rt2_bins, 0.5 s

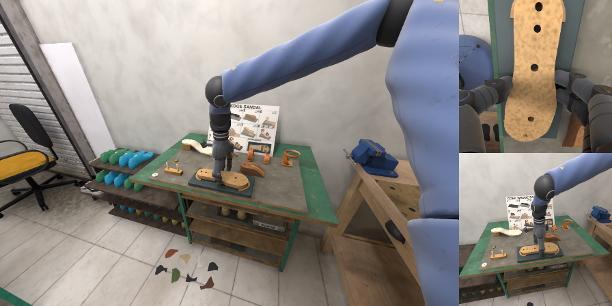R 678 -74 57, 0 -1 -100, 91 -42 1, 58, tips 0 -43 176, 15 34 177, -15 40 177. Base. Head -9 30. Camera 143 -18 474, 86 -14 -50, -16 -99 0

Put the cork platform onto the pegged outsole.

0 128 128 133 128 128 128 150 128 101 135 128 150 133 128 149 132 128 128 128 128 128
